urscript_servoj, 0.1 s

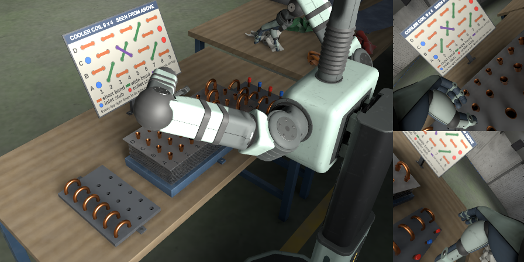R joints 140 -7 -61 116 -60 0 -15, 466 -378 1117, 0 1 -100, 100 1 0, 81, tips 13 -10 103, 18 89 104, 3 90 105, -11 90 102. L joints 130 51 49 119 45 10 -24, 503 195 1053, -3 -20 -98, -100 3 3, 19, tips 12 -3 104, 18 -34 97, 4 -35 94, -8 -27 57. Torso joints 803. Base. Camera -271 883 1838, 51 -59 -63, -75 -66 0
servoj([2.4457, -0.1249, -1.0576, 2.0198, -1.0513, -0.0035, -0.2687]) # right
rq_move(0) # right
set_thumb([0.013, -0.010, 0.103]) # right
set_index([0.018, 0.089, 0.104]) # right
set_middle([0.003, 0.090, 0.105]) # right
set_ring([-0.011, 0.090, 0.102]) # right
servoj([2.2682, 0.8851, 0.8499, 2.0834, 0.7911, 0.1817, -0.4181]) # left
rq_move(195) # left
set_thumb([0.012, -0.003, 0.104]) # left
set_index([0.018, -0.034, 0.097]) # left
set_middle([0.004, -0.035, 0.094]) # left
set_ring([-0.008, -0.027, 0.057]) # left
set_torso([0.803])
set_base([0.000, 0.000, 0.0000])

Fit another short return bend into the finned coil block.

servoj([2.2560, 0.9822, 0.7915, 1.9702, 0.7157, 0.1444, -0.6202]) # left
rq_move(196) # left
set_thumb([0.012, -0.004, 0.104]) # left
set_middle([0.004, -0.035, 0.095]) # left
set_base([0.000, 0.000, -0.0003])
